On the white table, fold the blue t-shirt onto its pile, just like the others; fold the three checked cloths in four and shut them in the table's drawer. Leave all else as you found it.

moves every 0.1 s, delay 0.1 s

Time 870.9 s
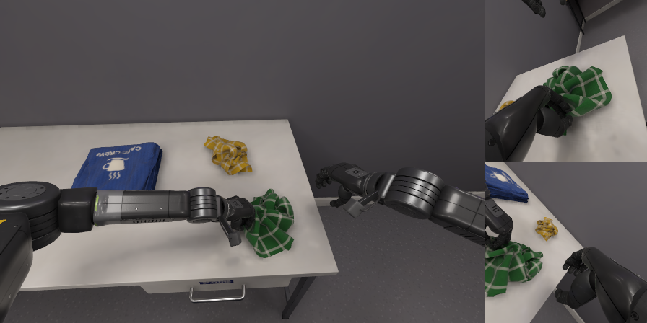C545 R557621340492598519462479590042t515518624i521575625m504576626r487576622l472578610e631575258 L500656335500600500421500439000t516457622i521444625m504446624r487448621l472446609e409582299 E497545

L499489499
L499493499
L499496499
hold
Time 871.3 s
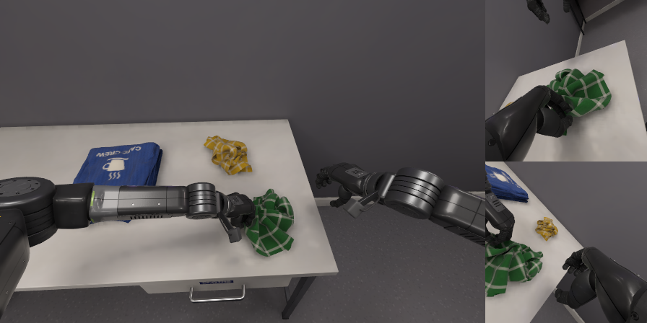C545 R557621340492598519462479590042t515518624i521575625m504576626r487576622l472578610e631575258 L500652335500600500421500439000t516457622i521444625m504446624r487449621l472446609e408580299 E497545

hold
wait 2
L500488500501500499500
L502477501502500498500
L502469502502500497500e496484503
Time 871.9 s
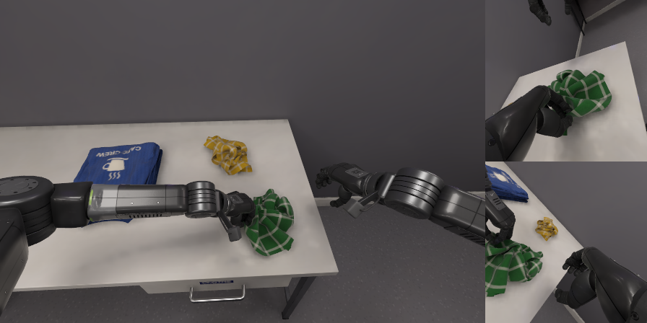C545 R557621340492598519462479590042t515518624i521575625m504576626r487576622l472578610e631575258 L500649335501600501421501439000t516457622i521444625m504446624r487449621l472446609e408579299 E497545

L502470502502500497500
L502470502502500497500
L502471502502500497500
L502470502502500497500
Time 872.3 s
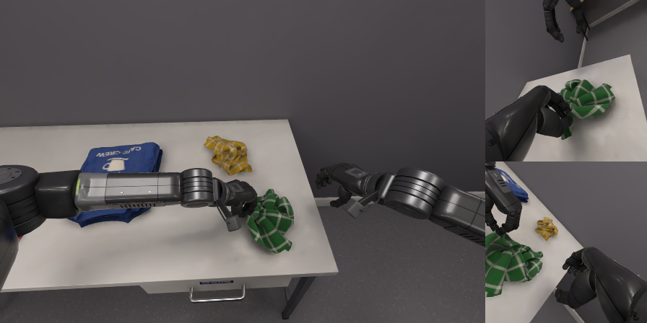C545 R557621340492598519462479590042t515518624i521575625m504576626r487576622l472578610e631575258 L502638336505600504421506439000t516457622i521444625m504446624r487449621l472446609e406574300 E497545

L502470501502500497500
L502470501503500497500
L502469502503500497500e496485501
L499467502503500496500e493484499
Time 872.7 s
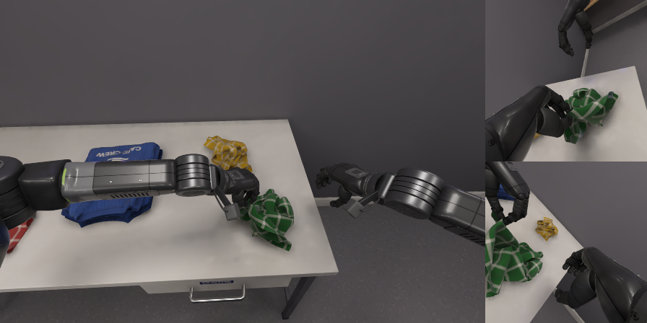C545 R557621340492598519462479590042t515518624i521575625m504576626r487576622l472578610e631575258 L503626337509599507422512439000t516457622i521444625m504446624r487449621l472446609e404569300 E497545

L497464502504500495500e489485496
L495462502505500493500e485485493
L493462502505500493500e485487492
L492460502505501493500e485488491
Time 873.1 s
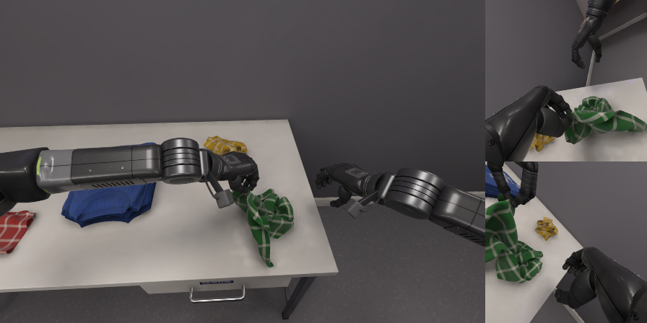C545 R557621340492598519462479590042t515518624i521575625m504576626r487576622l472578610e631575258 L502612339517598513423521440000t516457622i521444625m504446624r487449621l472446609e400563299 E497545

L492460502505501493500e486487491
L493459503505500493500
L493459502505500493500
L492459502506500493500
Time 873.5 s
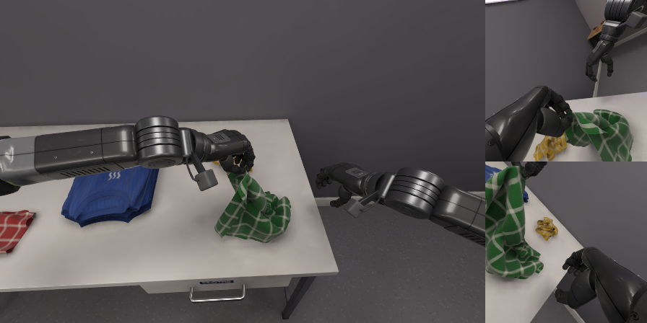C545 R557621340492598519462479590042t515518624i521575625m504576626r487576622l472578610e631575258 L500595341526595520425533442000t516457622i521444625m504446624r487449621l472446609e394557295 E497545

L492460502506500493500
L492460502505500492500
L491459502505500492500
L490460501506500492500e488487488
